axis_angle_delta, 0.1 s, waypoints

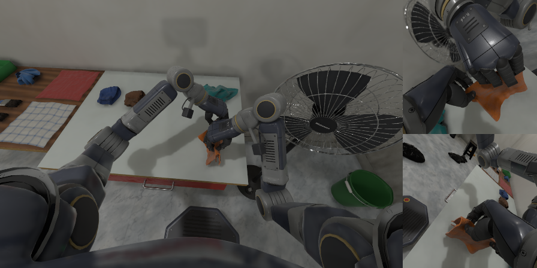R 360 -27 948, 0 1 -100, -1 100 1, 4, tips 16 41 122, 21 59 125, 4 60 125, -13 56 122, -28 56 109. L 464 -21 947, 0 -4 -100, -4 100 -4, 6, tips 17 -40 123, 22 -61 126, 4 -60 125, -13 -55 121, -28 -56 110. Base. Head 5 57. Camera 104 6 1431, 54 5 -84, 9 -100 0

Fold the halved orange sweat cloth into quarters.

right position: 0.0 0.1 0.0; rotation: -1.00 -0.04 -0.02 0.8; gripper: 0.0; thumb: 0.2 1.6 -0.6; index: -0.1 -1.1 -0.4; middle: 0.0 -0.7 -0.3; ring: 0.0 -0.2 -0.1; little: 0.0 0.0 0.0
left position: 0.2 0.1 0.0; rotation: -0.99 -0.11 0.01 2.0; gripper: 0.0; thumb: 0.0 -1.7 -0.7; index: -0.1 1.4 -0.5; middle: 0.0 0.6 -0.3; ring: 0.0 0.0 0.0; little: 0.0 0.0 0.0
base: 0.0 0.0 0.0
head: -0.7 0.0
